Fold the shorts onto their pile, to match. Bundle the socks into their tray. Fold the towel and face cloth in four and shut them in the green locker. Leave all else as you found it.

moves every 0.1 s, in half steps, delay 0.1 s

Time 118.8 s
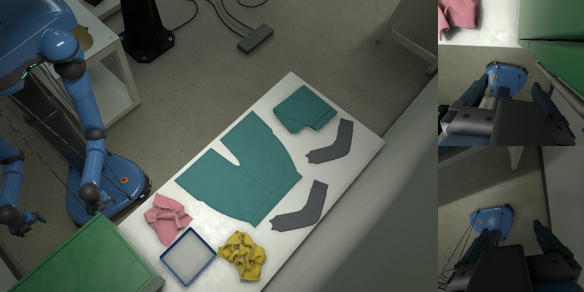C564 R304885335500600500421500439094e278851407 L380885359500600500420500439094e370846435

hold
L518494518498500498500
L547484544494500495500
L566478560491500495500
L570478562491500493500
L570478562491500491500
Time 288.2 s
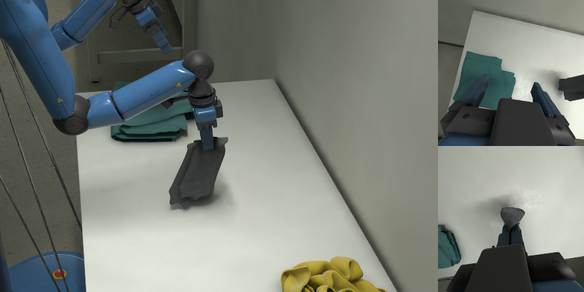C534 R500738599512599502518499402008e419705581 L468707684551585511521500402094e377709680

hold
hold
R503498496503510501500
R505498493503518501500
R507500492503520501500
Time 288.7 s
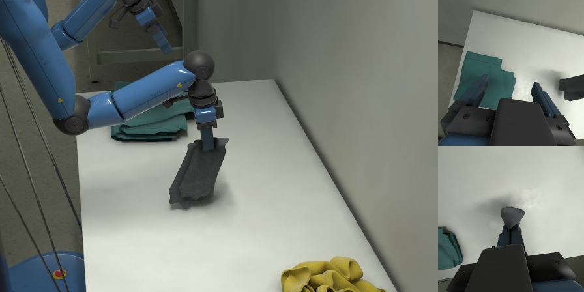C534 R500737598512599502512501401008e420705581 L468707684551585511521500402094e377709680

R507500492504522500500
R508498489504524500500
R508498489502526499500
R508498489502528499500
R508498489504528500500
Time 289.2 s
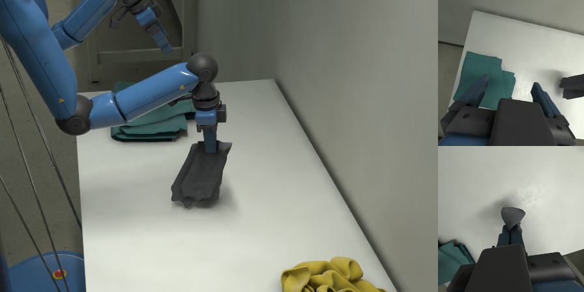C534 R503737596513599502488504401008e421705580 L468707684551585511521500402094e377709680

R510498488504528500500
R510498488504530500500
R511498487504534500500
R511498487504534500500
R511498487504534500500
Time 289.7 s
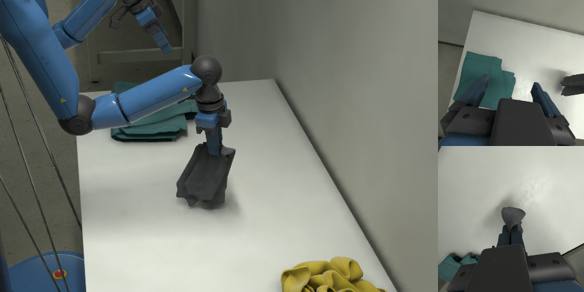C534 R506737592513599503456508410008e423704579 L468707684551585511521500402094e377709680

R511496486505536502500
R511496486505536502500
R511498486504536500500
R511500486504536500500
R511498487506534499500
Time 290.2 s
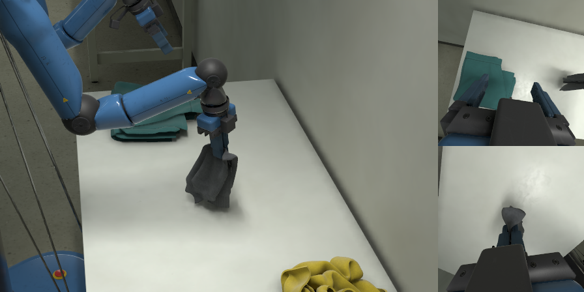C534 R509737588513599503429512431008e425703578 L468707684551585511521500402094e377709680

R511496487506532499500
R510498488504532500500
R510498488503530501500
R510498488503528501500
R508498489504528500500
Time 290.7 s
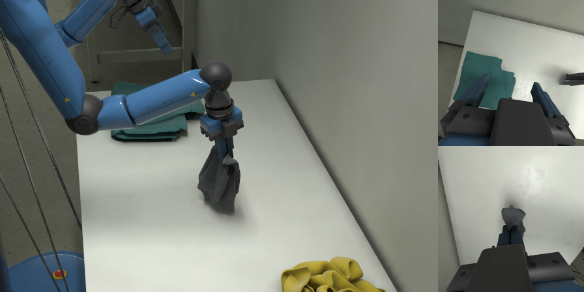C534 R512736585514599503412514455008e428702577 L468707684551585511521500402094e377709680

R508498489504526498500
R506498490504524498500
R507498492503522501500
R507498492503522501500
R504500491504520500500
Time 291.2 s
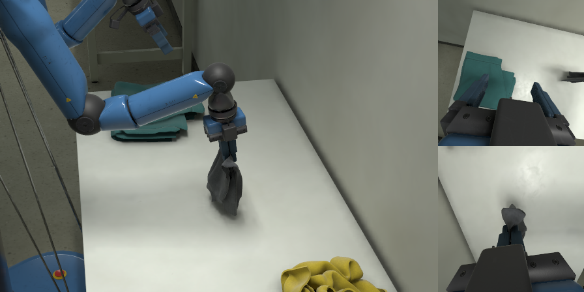C534 R514736582515599503404516476008e429702577 L468707684551585511521500402094e377709680

R490512494504512495500
R477522494502504490500
R470526493501502488500
R465528493503500487500
R462532492504500487500
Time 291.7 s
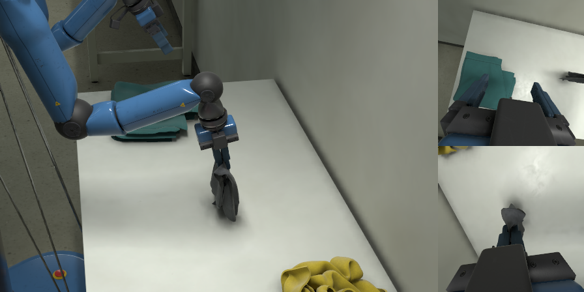C534 R508742581523597505405524480008e417706576 L468707684551585511521500402094e378709680

R462534492504500487500
R460536491502500486500
R457538491503500483500
R454540490504500482500
R452542489504500482500
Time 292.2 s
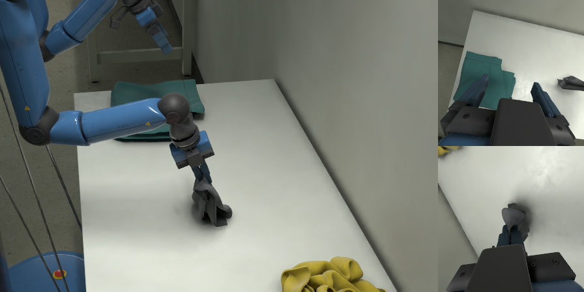C534 R495754578539592509410540480008e396709575 L468707684551585511521500402094e378709680

R450542490504502482500
R450544490503500480500
R452544489503500480500
R452542489505500479500
R452540491504500478500
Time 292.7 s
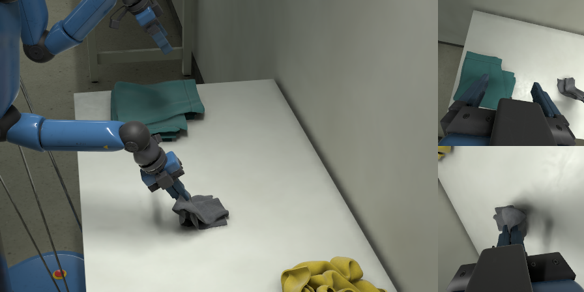C534 R483764575553584512418554482008e373707577 L468707684551585511521500402094e377709680

R462532492503500483500
R480516497502500490500
hold
hold
hold
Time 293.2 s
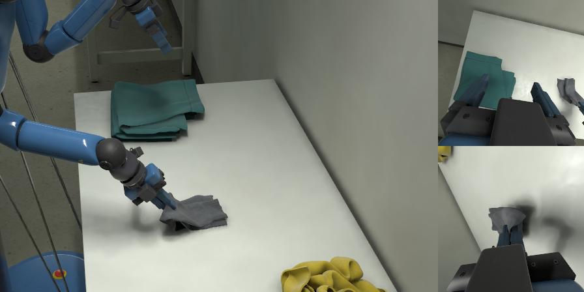C534 R478769574560579513423562483008e365705580 L468707684551585511521500402094e377709680

hold
hold
R483512511501500497500
R469526523
R462530526502500495500
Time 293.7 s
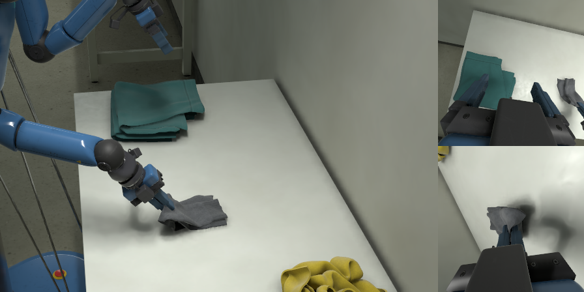C534 R474772576561578513423562483008e362704579 L468707684551585511521500402094e377709680

R463530524
R463532524502500495500
R465528520502500495511
R477518512
hold
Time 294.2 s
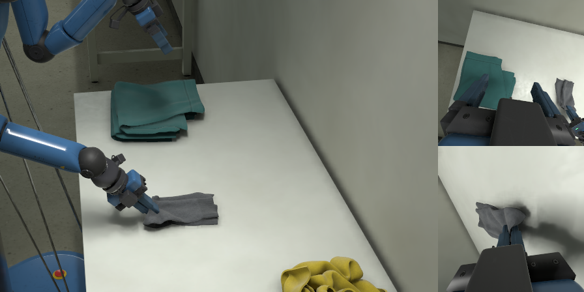C534 R465779582564575514426566484019e355701576 L468707684551585511521500402094e377709680

hold
hold
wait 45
R500498500500500500515
R503496501
R505492502500500500522
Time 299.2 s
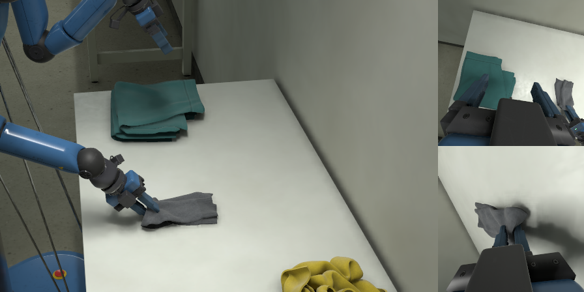C534 R465779582564575514426566484019e355702576 L468707684551585511521500402094e377709680

R505490502
R503490501
R489492501
R472492503
R454492506
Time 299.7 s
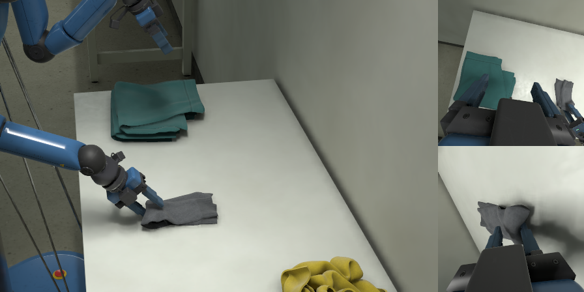C534 R463777582564576514426565484041e353700576 L468707684551585511521500402094e377709680

R446488508498500501540
R464476509498500510540
R493464508497500517540
R511460508495500525540
R518460509494500528540
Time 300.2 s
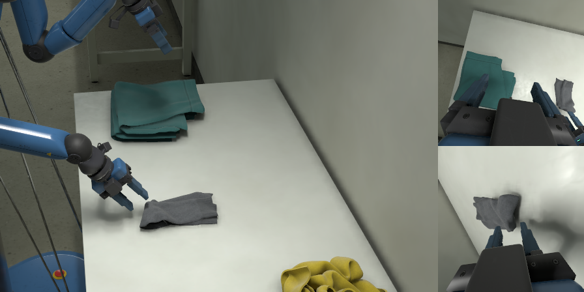C534 R456770584557581513420558483047e348698571 L467707684551585511521500402094e377709680

R526466511493500530532
R534474514493500535500
R544480516491500536500
R554482517491500536500
R559486519492500533500
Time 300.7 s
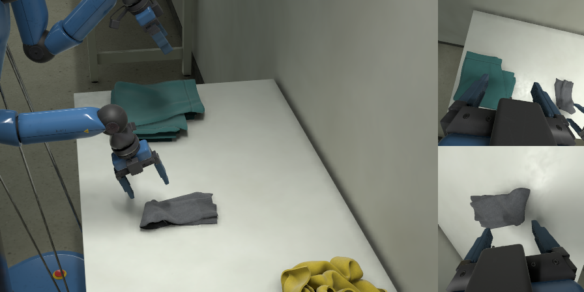C534 R465763588529595506407530480086e373707571 L468707684551585511521500402094e377709680

R563490517495500530500
R560492516496500527500
R555494515496500522500
R532496510497500513500
hold
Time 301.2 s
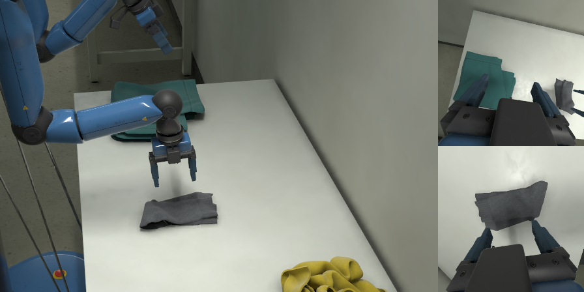C534 R481761593505600501402505479086e401709577 L468707684551585511521500402094e377709680

hold
hold
hold
R502500499
R504502498
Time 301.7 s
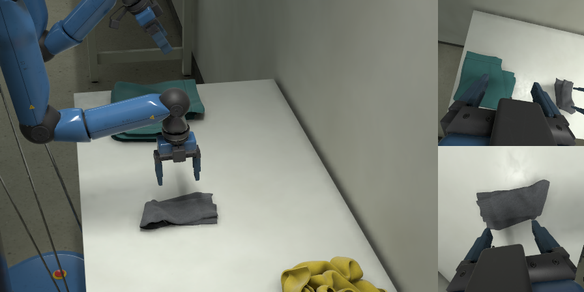C534 R481760593504600501402504479086e401709577 L468707684551585511521500402094e377709680

hold
hold
hold
R500524496498500501500
R501550493499500503500
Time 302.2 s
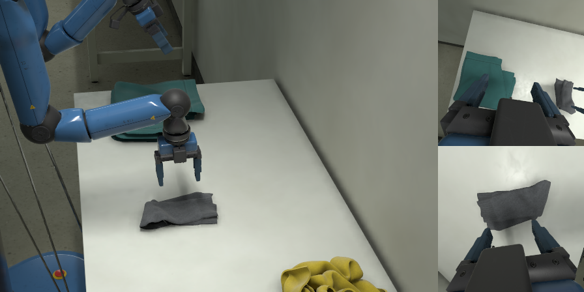C534 R482763592504600501402504479086e401709577 L468707684551585511521500402094e377709680

R501558493500500504500
R501556493499498503500
R500554491499498503500
R498550492499500503500
R500530496
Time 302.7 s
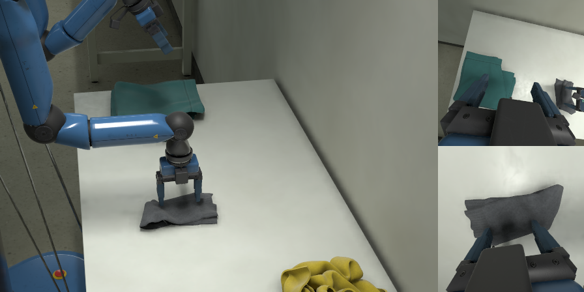C534 R482779590500600500402500479086e403709577 L468707684551585511521500402094e377709680

hold
R500500500500500500500
hold
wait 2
R500502500
hold
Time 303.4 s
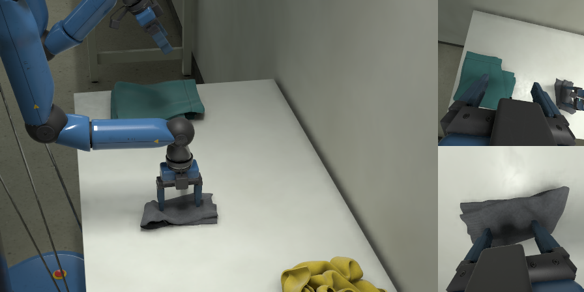C534 R482780590500600500402500479086e404709577 L468707684551585511521500402094e377709680

R500504500
hold
R499502498
R500502500
R498504501
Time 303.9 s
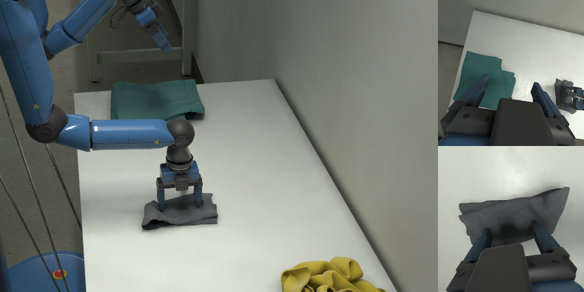C534 R482781590500600500402500479086e404709577 L468707684551585511521500402094e377709680

hold
R500502500
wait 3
R500500500500500500493
R500502500
R500504500
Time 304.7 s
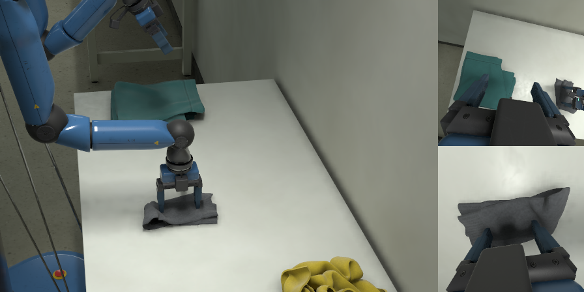C534 R482781590500600500402500479086e404709577 L468707684551585511521500402094e377709680

R500504500500500500504
hold
R499504498
R499504498500500500493
R498504501
R498506501
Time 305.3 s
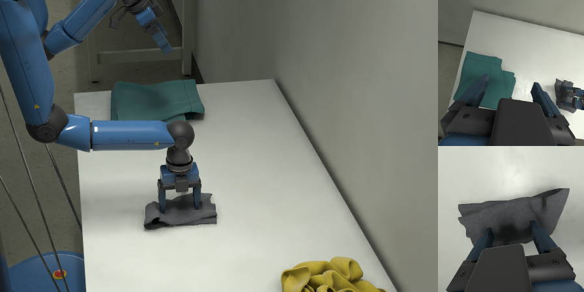C534 R482782590500600500402500479080e404709577 L468707685551585511521500402094e377709680

hold
hold
R499506498
R499506498500500500493
hold
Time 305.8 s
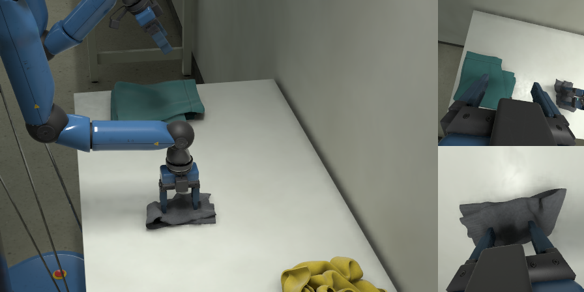C534 R482782590500600500402500479066e404709577 L468707685551585511521500402094e377709680

hold
R497508499
R497508499500500500493
R497506499
hold
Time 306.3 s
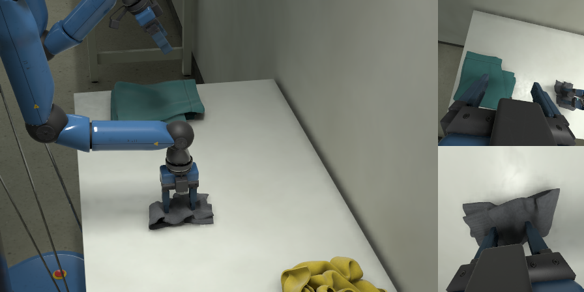C534 R482782590501600500402501479060e404709577 L468707684551585511521500402094e377709680

hold
R500508500501500502493
hold
R497506499
hold
R497506499500500500493
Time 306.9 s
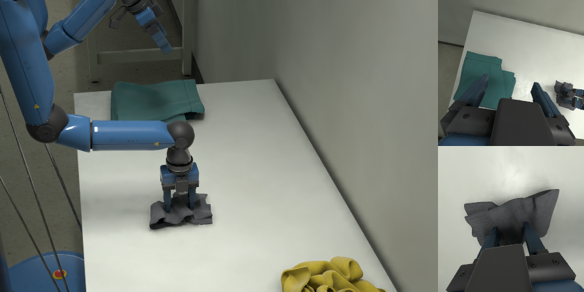C534 R482782590500600500402500479053e404709577 L468707684551585511521500402094e377709680

hold
R497508499
hold
R497506499498500501493
hold
R500508500501500502493
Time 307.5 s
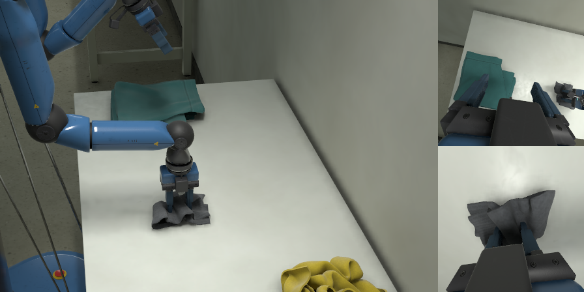C534 R482782590500600499402500479040e404709577 L468707684551585511521500402094e377709680

hold
R497506499500500500492
hold
R497508499500500500493
hold
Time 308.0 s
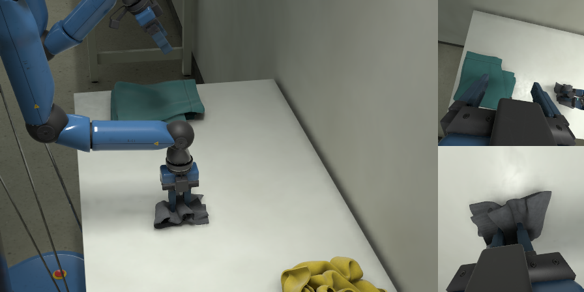C534 R482782590501600500402501479022e404709577 L468707685551585511521500402094e377709680

R497506499501500502490
R497506499501500502490
R499506498500500500492
hold
R497508499500500500493
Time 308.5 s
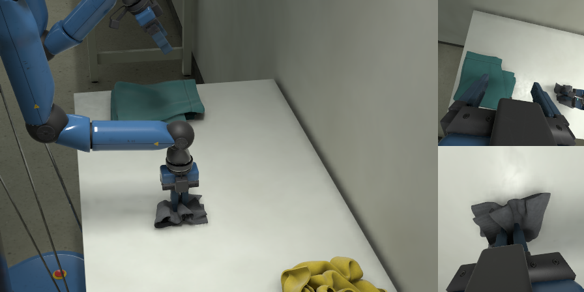C534 R482782590501600500402501479014e404709577 L468707685551585511521500402094e377709680

R497508499500500500493
R497506499499500503493
hold
R500506500500500500500
hold
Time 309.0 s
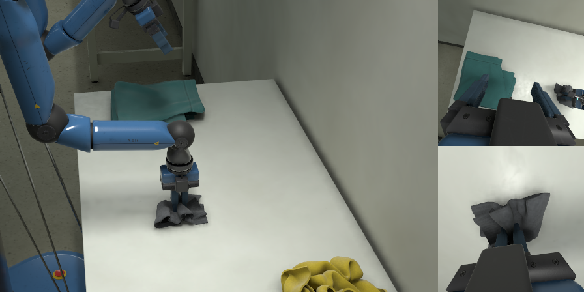C534 R482782590500600500402500479014e404709577 L468707684551585511521500402094e377709680

hold
hold
hold
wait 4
R500484500501500497500
R503458501502500495500
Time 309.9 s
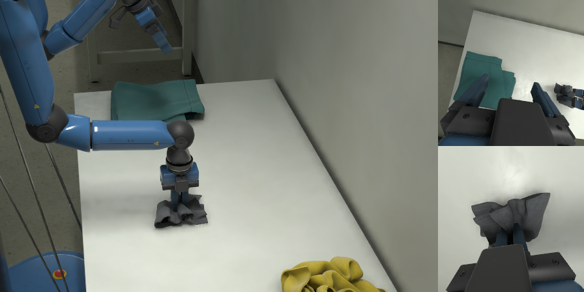C534 R482780590501600500402501479014e403709577 L468707684551585511521500402094e377709680

R504442500501500493500
R505432502501500493500
R504424503503500492500
R504418503503500492500
R505416502502500490500
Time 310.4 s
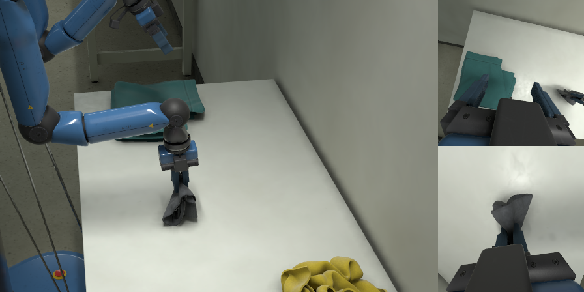C534 R483761590509600502403509479014e399709576 L468707684551585511521500402094e378709680

R508416503502500490500
R508422503503500492500
R505430502503500492500
R505438502503500492500
R505446502501500493500
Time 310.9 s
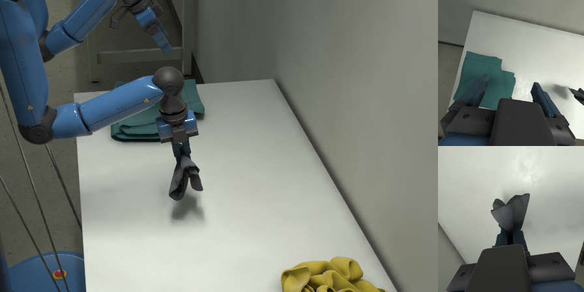C534 R485739591518598504404519479014e400709576 L468707684551585511521500402094e378709680

R503468501
hold
hold
hold
hold
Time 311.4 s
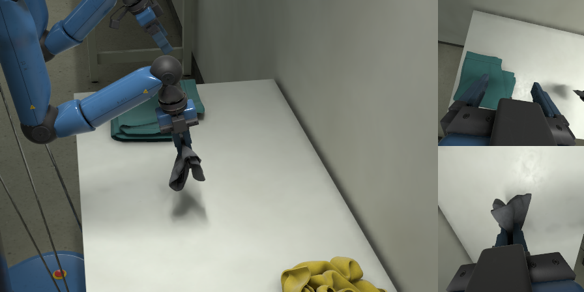C534 R485736591519598504404519479014e401709576 L468707684551585511521500402094e377709680

hold
B500498500
B500493500
R499500498 B499487500
R500500496502500499500 B499482500
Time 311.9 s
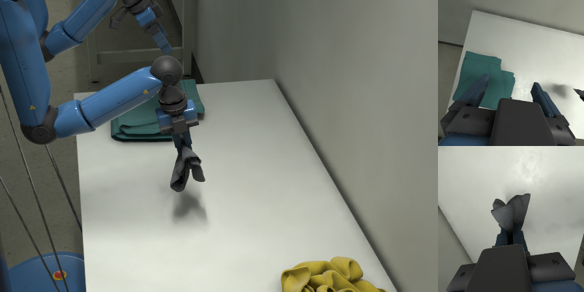C534 R486736588519598503404519479014e402709573 L468707681551585511521499402094e378709677

B499477499
B498472499
B497467500
B498462500
R499500498 B498458499
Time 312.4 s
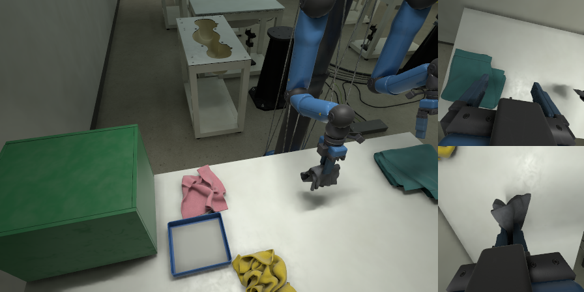C547 R597681383504598481479520596014e581654467 L690652401511585449403500478094e684654491

B497455499
B497452500
B497449500
B497447499
B496445499
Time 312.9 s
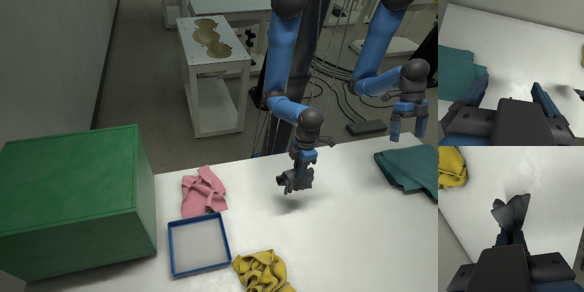C547 R569682378504598481479520596014e554654463 L662652396511585449402500478094e657654487

B496444499
B496443499
B497443499
B497444500
B497444500
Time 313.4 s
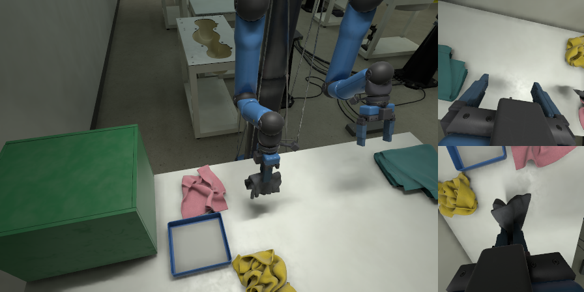C547 R534682373504598481479520596014e523654457 L628652391511585449402500478094e626654481

B496446499
B496448499
B497451499
B498454499
B497457499
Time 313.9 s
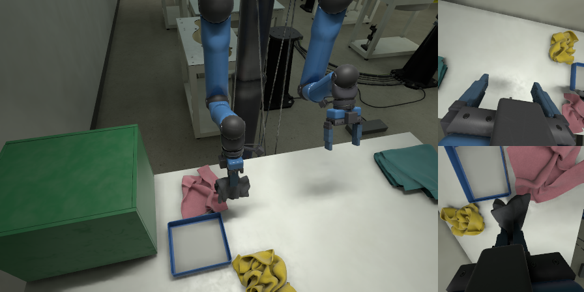C547 R509682369504598481479520596014e494654453 L602652386511585449402500479094e598654476

B497461500
B498465500
B499470500
B498475500
B498481499
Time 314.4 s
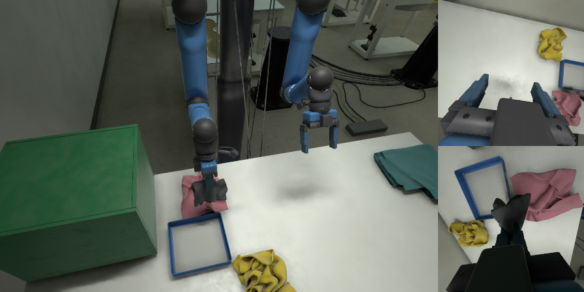C547 R489682366504598481480519596014e476654450 L583652383511585449402500479094e580654474

B499486499
B500491500
hold
hold
hold
